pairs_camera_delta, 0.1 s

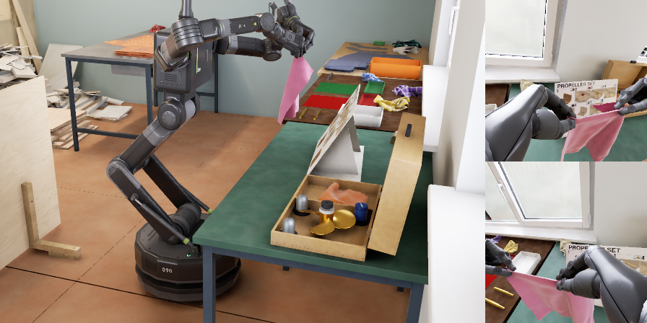R 211 -427 2137, 18 41 89, 96 11 -24, 0, tips 18 42 126, 26 55 127, 6 52 127, -10 41 62, -21 40 56. L 250 -475 2268, -22 88 -43, -96 -11 25, 0, tips 18 -42 125, 25 -53 126, 7 -47 124, -10 -43 56, -22 -42 51. Base. Camera 1556, 2 -93 -36

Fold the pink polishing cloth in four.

R: position x=-3 y=+5 z=-13 rotation rx=-0.2 ry=+0.2 rz=+0.2 grip=+1 thumb thumb_x=-3 thumb_y=+8 thumb_z=-2 index index_x=-3 index_y=-6 index_z=-2 middle middle_x=+0 middle_y=-4 middle_z=-2 ring ring_x=+0 ring_y=+0 ring_z=+0 little little_x=+1 little_y=+0 little_z=-1 | L: position x=+2 y=-1 z=+3 rotation rx=+0.1 ry=-0.2 rz=-0.1 grip=+1 thumb thumb_x=-1 thumb_y=-22 thumb_z=-10 index index_x=-5 index_y=+13 index_z=-5 middle middle_x=-3 middle_y=+8 middle_z=-5 ring ring_x=+0 ring_y=+0 ring_z=+0 little little_x=+1 little_y=+1 little_z=+1 | base forward=+0 left=+0 turn_left=+0.0
